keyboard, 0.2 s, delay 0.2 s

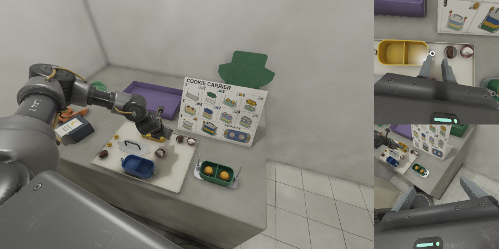R 447 283 132, -31 71 64, 90 0 43, 110. L -103 615 522, 22 85 48, 88 5 -48, 26. Base. Camera 710, 0 73 69, 100 0 0

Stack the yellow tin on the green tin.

L> a26 f6 w17 i2 q3 l2
